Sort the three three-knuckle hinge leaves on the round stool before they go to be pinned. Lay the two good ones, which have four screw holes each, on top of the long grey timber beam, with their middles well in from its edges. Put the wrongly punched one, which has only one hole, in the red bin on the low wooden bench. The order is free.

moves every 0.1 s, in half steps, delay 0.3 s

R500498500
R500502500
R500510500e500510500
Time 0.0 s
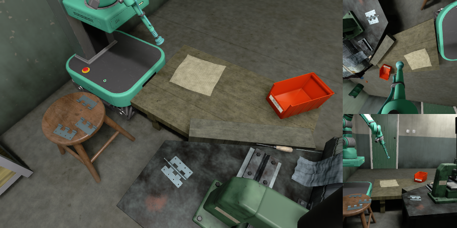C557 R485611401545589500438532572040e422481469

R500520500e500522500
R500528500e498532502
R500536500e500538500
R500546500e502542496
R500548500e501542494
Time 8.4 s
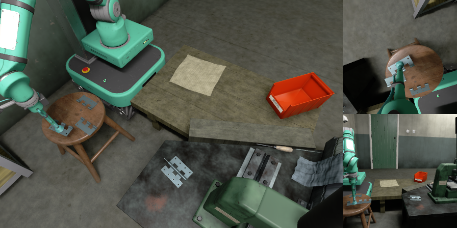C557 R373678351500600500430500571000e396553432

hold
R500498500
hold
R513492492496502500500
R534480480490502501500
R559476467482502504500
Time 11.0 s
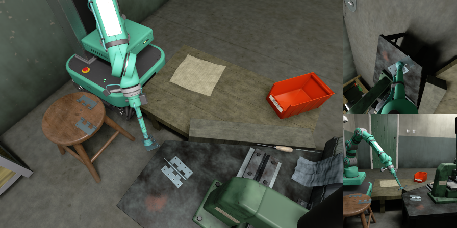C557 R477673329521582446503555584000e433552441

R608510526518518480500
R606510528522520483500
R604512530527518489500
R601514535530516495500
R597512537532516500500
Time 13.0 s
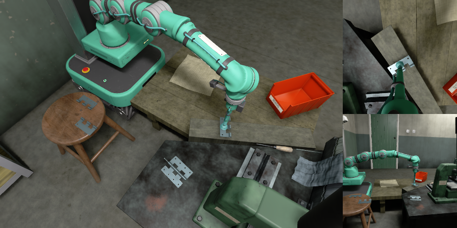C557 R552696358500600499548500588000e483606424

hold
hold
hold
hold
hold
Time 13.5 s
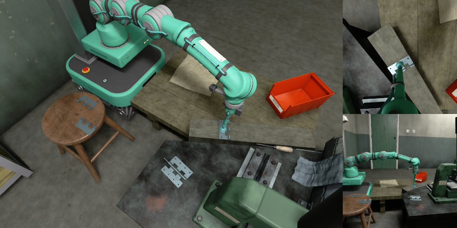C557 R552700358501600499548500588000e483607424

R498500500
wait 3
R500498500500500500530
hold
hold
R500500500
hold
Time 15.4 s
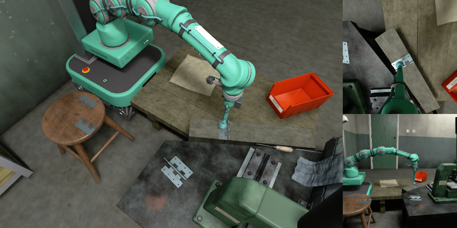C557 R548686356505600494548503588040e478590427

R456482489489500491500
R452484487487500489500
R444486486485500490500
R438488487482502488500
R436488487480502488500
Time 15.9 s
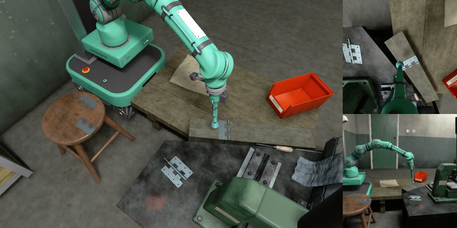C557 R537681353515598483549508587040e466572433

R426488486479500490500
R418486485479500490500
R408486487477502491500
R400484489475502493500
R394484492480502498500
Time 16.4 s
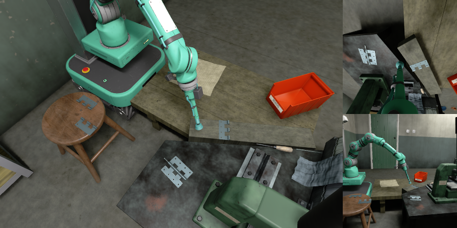C557 R518678349525591466551518584040e450558441

R391484495484502502500
R391486501489504505500
R392486505493504507500
R390488509497504510500
R389488511497504512500
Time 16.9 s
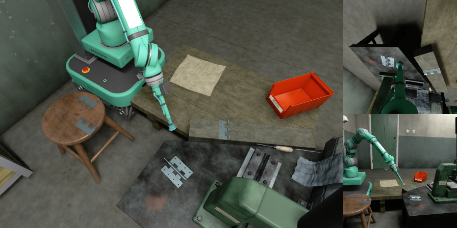C557 R489675347526582450553531579040e435549450

R389488517499504512500
R390488523501502512500
R392490527503502512500
R395490530508504513500
R396492536514504515500
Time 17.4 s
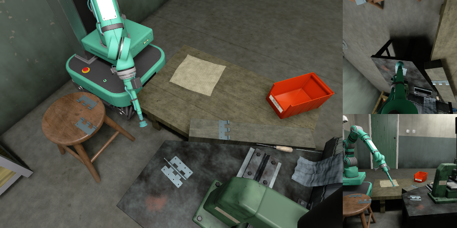C557 R459672351518583447552538577040e424543459

R396494540522504514500
R399494546530502513500
R403494550536502514500
R408496555538502512500
R410498561537502508500
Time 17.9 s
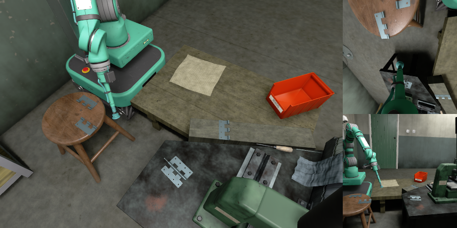C557 R430670361507591460549532581040e416539466

R413498567533500506500
R418500570529500505500
R422502574525500503500
R426504577518500502500
R438510572512500501500
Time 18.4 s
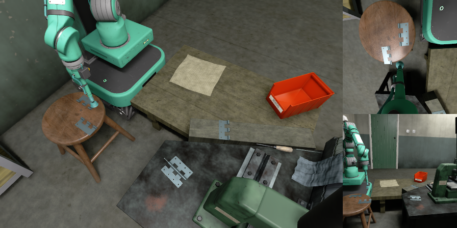C557 R406669378501599490548509587040e411538464

R451520562
R470520540504500502500
hold
R498502502
hold
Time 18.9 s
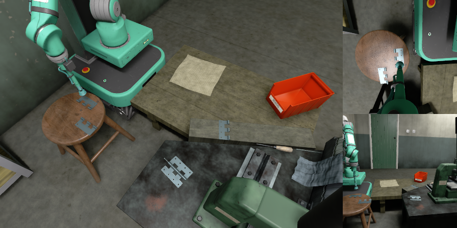C557 R390673395501600499548500588040e408537469

R500498500500500500460
R502512498
R502532500
R502548500
R500552500500502502500
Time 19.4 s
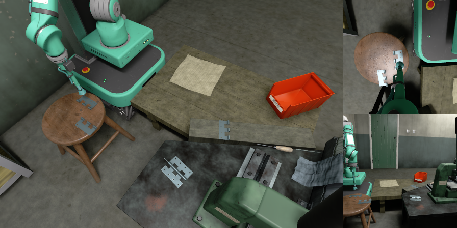C557 R390674395501600499548500588040e407537468

R500548500
R500542500
R500532500
R500524500
R500512498
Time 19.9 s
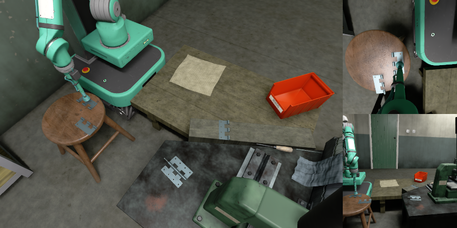C557 R390688395500600500549500587000e406541459

hold
R500498500
R500484500
R500464500
R500448500
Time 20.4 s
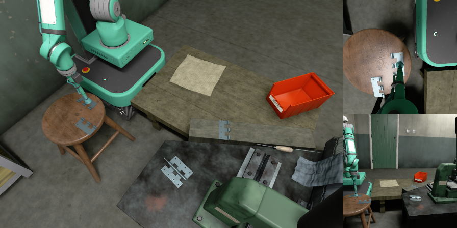C557 R390691395500600500549500587000e405542458

R500442500
R500442500
R502460500
R502482500
R500496498
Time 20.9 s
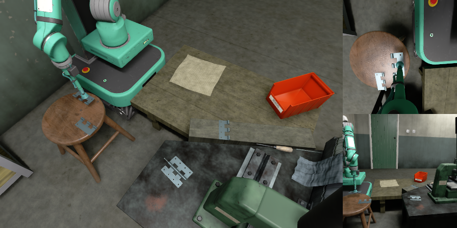C557 R390678395500600499549501587000e407538466

hold
hold
hold
R518488480
R538476459498498500500
R558478441494498501500
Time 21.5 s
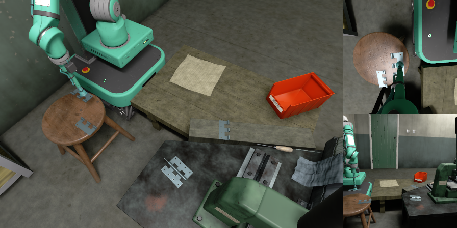C557 R390675395500600500549500587000e407538467

R571486431490496499500
R580494428486494498500
R585498432479494496500
R589500437473492497500
R592498441467490496500
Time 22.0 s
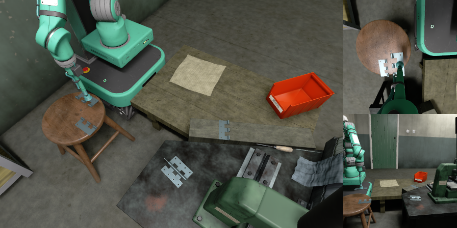C557 R404671381499600495546505588000e412539462

R594500447465490492500
R595502453465490490500
R598504458469488490500
R600506462471486489500
R603508466477486491500
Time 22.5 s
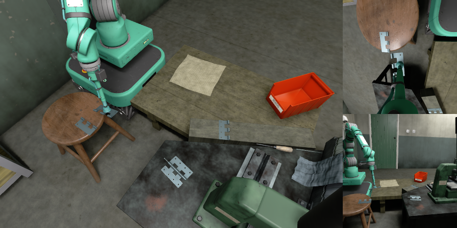C557 R430671365504595469540528588000e417540465

R605508472485486492500
R606508478491486491500
R607510482493486493500
R609512487500486496500
R610512493504484498500
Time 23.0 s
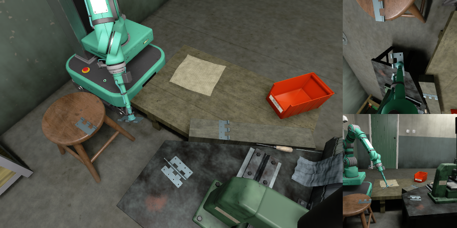C557 R458673357516586451531543585000e424543461

R610512497510486501500
R609514501517486504500
R609516505523488507500
R606516508525488509500
R596514511525490511500
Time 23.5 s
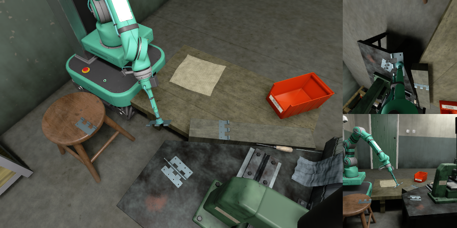C557 R487677355522587457521539590000e436549451

R586512514525492511500
R578512515523494511500
R570514514521496512500
R568516514520496512500
R562526515518496512500
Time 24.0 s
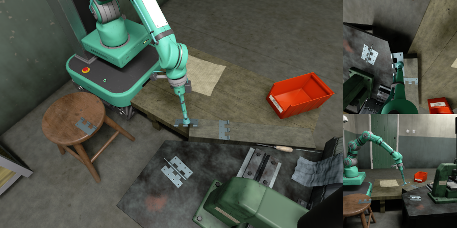C557 R514680358515597480509519598000e454560439

R552546514518498512500
R538558512515500510500
R521560506509500505500
R508552501502500502500
R502540500
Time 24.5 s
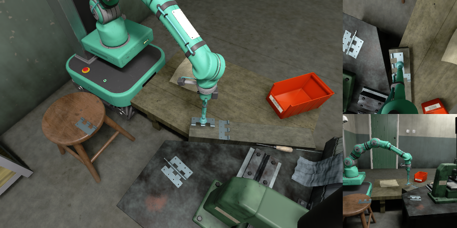C557 R530689362502600498504502600000e470579430

R500526500
Re498518500
Re498514502
hold
hold
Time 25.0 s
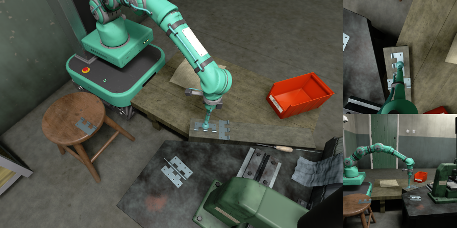C557 R532700363500600500504500600000e472585428

R500502500502500500530
hold
hold
R500502500500500500500
hold
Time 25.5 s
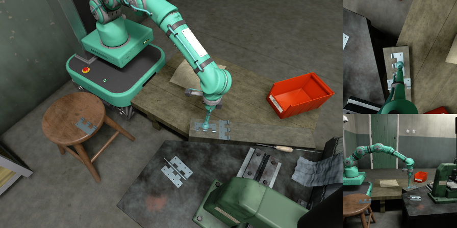C557 R532700363500600500504500600000e472586428

hold
R498490500
R498474500
R496450498498500498500
R487424493493498493500
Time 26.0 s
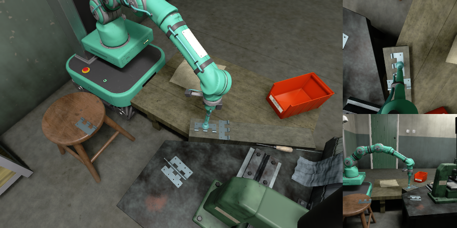C557 R532701363500600500504500600040e472586428

R472418487487496489500
R453438479482494488500
R441462475482492488500
R432472474480492488500
R428476472475490489500
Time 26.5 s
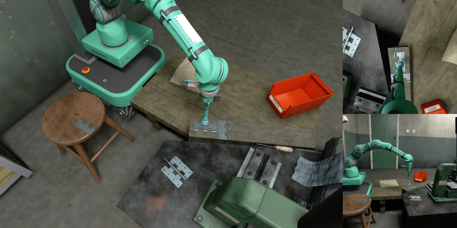C557 R528685360506600493502507600040e463570434

R422480471473486491500
R416482472471484493500
R410482472470482498500
R406482475468480502500
R405482479470480505500
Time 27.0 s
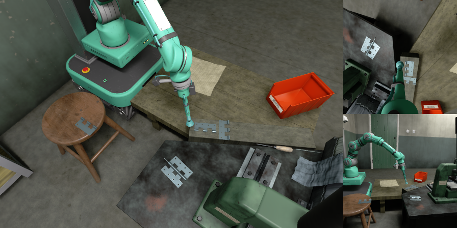C557 R508679352519594473493529595040e445556443

R403484481473478511500
R399484484476478517500
R394484486480478522500
R392484490487478526500
R393488494493478529500
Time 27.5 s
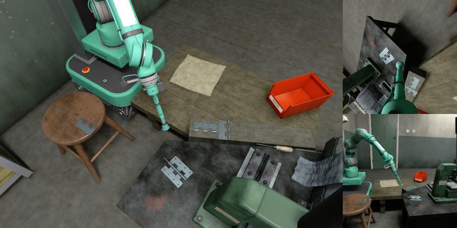C557 R482674346524585452474553581040e431549452

R393488498500476530500
R394490502505478530500
R396490506511480527500
R400494510517480526500
R405494513523480524500
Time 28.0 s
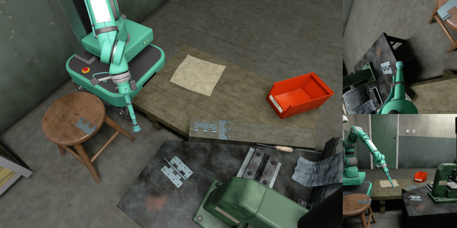C557 R453671344514585449444549567040e422545455

R405496517527480521500
R406496521528482517500
R406498525532484512500
R405500529533486510500
R403502535533488508500
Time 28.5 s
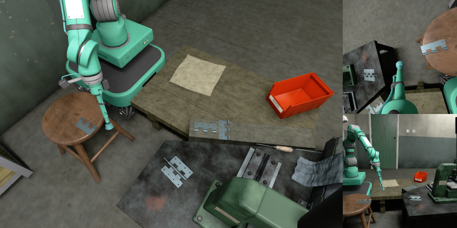C557 R426670347504595468424524560040e416544451

R408506537529490505500
R423516533522494501500
R445522527514498500500
R473512513
R494502503
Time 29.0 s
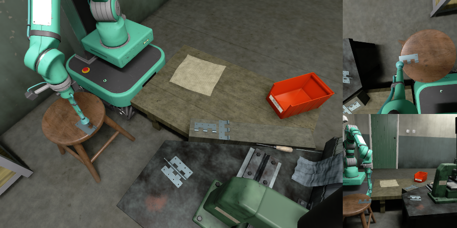C557 R400671355500600496416503554040e407548442

R500498500500500502500
hold
R502504500500500500460
R502524500
R500542500
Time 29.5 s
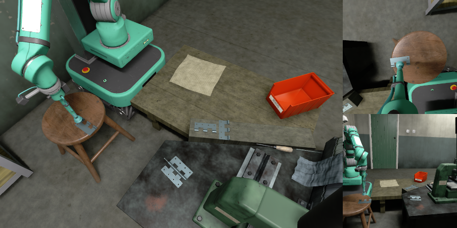C557 R395673358500600500415500553040e406549440

R500552500500500502500
R500552502
R500544500
R500536500
R500526500
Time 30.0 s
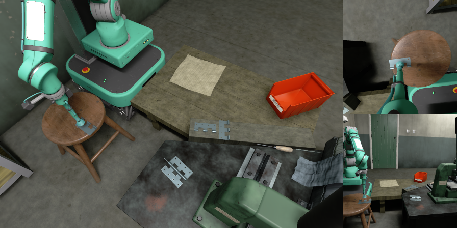C557 R395683358500600501415499553000e406553436

R500516500
R500506500
R500502500
R500490500
R500474500
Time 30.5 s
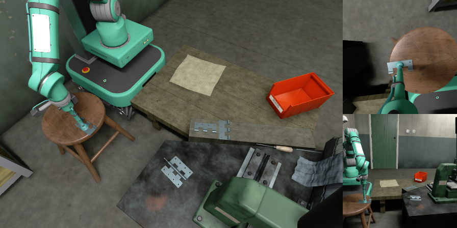C557 R395690358499600500415500553000e405555433

R500452500
R500442500
R500442500
R500452500
R500472498
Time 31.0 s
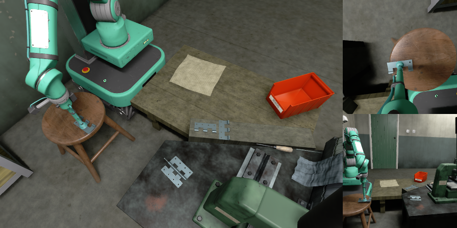C557 R395683358499600500415500553000e406552437

R500492500
hold
hold
R522486483494500501500
R546474464488498501500
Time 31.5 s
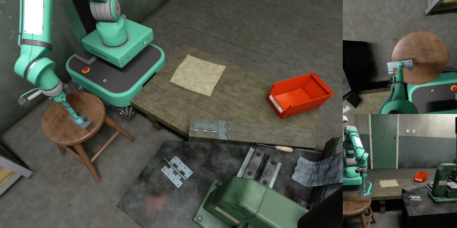C557 R395675358500600500415499553000e406549439

R569474450478496503500
R582482442470494500500
R588486443464492498500
R590490447463488496500
R595492451463486496500
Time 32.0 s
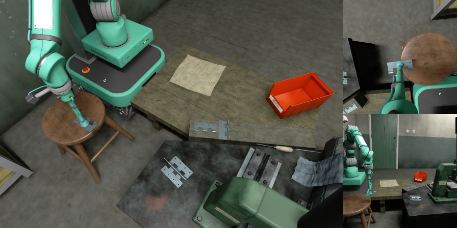C557 R409671348499599485414506551000e412547443

R597492452465484496500
R600492456467482496500
R602494462471480495500
R605494466477476497500
R605494468484476500500
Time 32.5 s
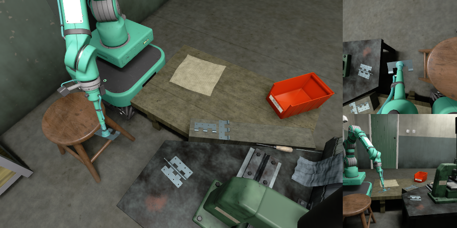C557 R435668335505589455409523534000e419547449

R608496473488476501500
R610498477492474503500
R609496481495472505500
R609496487495470507500
R612496491495470507500
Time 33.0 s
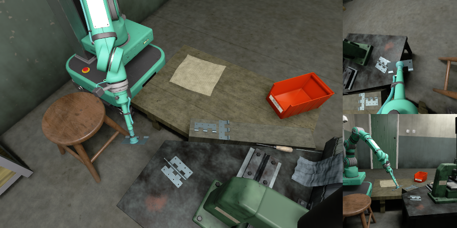C557 R465667328517582445404525509000e428550445

R612498493495470507500
R610498497495470507500
R611498501493470509500
R612498507493468509500
R610500511493468509500
